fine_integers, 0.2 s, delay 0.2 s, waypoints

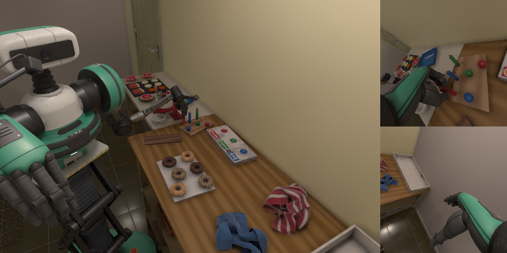R 447 -262 537, 0 0 -100, 100 0 0, 96, tips 15 -12 123, 21 106 124, 4 106 125, -13 107 122, -28 104 102. L 99 673 103, -1 1 -100, 37 -93 -2, 10, tips 15 -35 124, 23 -59 125, 6 -60 125, -10 -40 64, -21 -39 58. Base. Camera 785 -367 841, -44 71 -55, 85 53 0
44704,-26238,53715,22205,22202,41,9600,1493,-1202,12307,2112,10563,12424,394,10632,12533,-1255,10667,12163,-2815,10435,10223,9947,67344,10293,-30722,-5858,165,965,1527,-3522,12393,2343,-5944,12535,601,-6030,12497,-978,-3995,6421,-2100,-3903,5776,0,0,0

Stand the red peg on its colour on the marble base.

44711,-26238,53720,22211,22225,5,9600,1492,-1200,12307,2112,10562,12425,393,10631,12533,-1256,10666,12164,-2816,10434,10224,17169,69741,13897,-30768,-5666,100,0,1595,-4039,12244,2273,-5527,12415,599,-5787,12422,-972,-3988,5980,-2000,-3903,5476,32,-8,-10
